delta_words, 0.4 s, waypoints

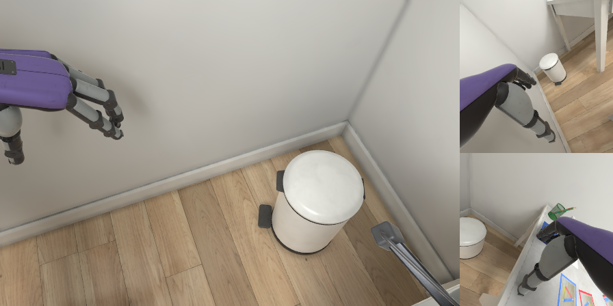R 323 549 52, 0 100 0, 94 0 35, 168, tips 26 -18 216, 37 182 218, 7 183 219, -22 184 213, -49 181 180. L -330 624 395, 0 100 0, -94 0 -35, 168, tips 26 18 216, 37 -182 218, 7 -183 219, -22 -184 213, -49 -181 180. Camera 1348, 1 86 51, 100 -1 0

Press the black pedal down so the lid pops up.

R right 0 L right 0 tipaway 0 close 70t609347444i510434455m500435479r494447475l489482488
